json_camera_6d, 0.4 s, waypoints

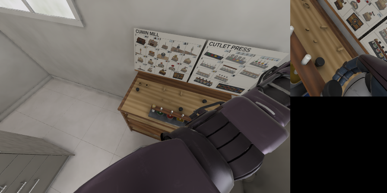R 341 141 648, 0 54 84, -1 -84 54, 30, tips 12 17 104, 20 60 105, 6 59 105, -9 36 47, -18 35 42. Base. Head -30 57. Camera 766, 0 -54 -84
{"arm": {"position": [0.341, 0.141, 0.648], "rotation": [-1.000, 0.007, -0.002, -0.006, -0.842, 0.539], "gripper": 0.030, "thumb": [0.012, 0.017, 0.104], "index": [0.020, 0.060, 0.105], "middle": [0.006, 0.059, 0.105], "ring": [-0.009, 0.036, 0.047], "little": [-0.018, 0.035, 0.042]}, "base": [0.000, 0.000, 0.000], "head": [-0.520, 0.999]}

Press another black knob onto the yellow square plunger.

{"arm": {"position": [0.341, 0.142, 0.648], "rotation": [-1.000, 0.007, -0.002, -0.006, -0.842, 0.539], "gripper": 0.047, "thumb": [0.013, 0.009, 0.104], "index": [0.020, 0.069, 0.105], "middle": [0.006, 0.069, 0.105], "ring": [-0.009, 0.034, 0.052], "little": [-0.018, 0.033, 0.048]}, "base": [0.000, 0.000, 0.000], "head": [-0.521, 0.999]}
